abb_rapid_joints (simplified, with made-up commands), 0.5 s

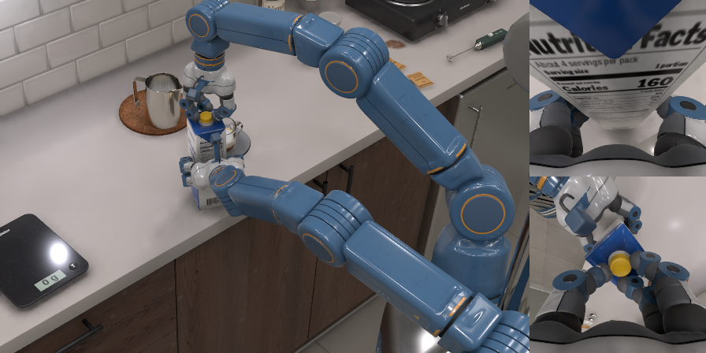R joints 4 42 -36 54 6 79 -10, 538 -445 1156, 0 0 -100, 93 -36 0, 11, tips 0 -18 114, 18 22 118, -15 10 113. L joints -38 87 4 50 87 15 -25, 536 -428 1024, 32 -85 -42, -93 -37 4, 61, tips 0 43 115, 15 -40 117, -15 -40 117. Torso joints 261. Camera 396 1005 2240, 1 -76 -65, -100 -5 4
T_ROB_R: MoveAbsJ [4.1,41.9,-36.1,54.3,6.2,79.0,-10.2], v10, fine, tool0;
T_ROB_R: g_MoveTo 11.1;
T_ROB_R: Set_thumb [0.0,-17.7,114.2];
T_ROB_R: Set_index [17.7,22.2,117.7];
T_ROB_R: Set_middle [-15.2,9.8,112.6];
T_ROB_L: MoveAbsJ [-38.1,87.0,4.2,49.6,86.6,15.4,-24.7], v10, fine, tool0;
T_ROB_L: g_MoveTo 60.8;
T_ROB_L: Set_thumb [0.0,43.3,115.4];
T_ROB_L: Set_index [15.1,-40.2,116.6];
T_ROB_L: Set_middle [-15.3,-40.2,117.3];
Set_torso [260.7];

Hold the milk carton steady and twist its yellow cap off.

T_ROB_R: MoveAbsJ [10.8,42.1,-22.5,50.0,-3.1,80.8,-69.0], v150, fine, tool0;
T_ROB_R: g_MoveTo 0.0;
T_ROB_R: Set_thumb [0.0,-12.1,111.6];
T_ROB_R: Set_index [13.4,7.2,110.7];
T_ROB_R: Set_middle [-15.2,10.9,113.6];
T_ROB_L: MoveAbsJ [-38.3,87.7,3.2,49.0,85.7,15.6,-23.2], v20, fine, tool0;
T_ROB_L: g_MoveTo 45.7;
T_ROB_L: Set_thumb [0.0,29.1,112.9];
T_ROB_L: Set_index [13.3,-29.8,114.8];
T_ROB_L: Set_middle [-17.0,-28.8,115.2];
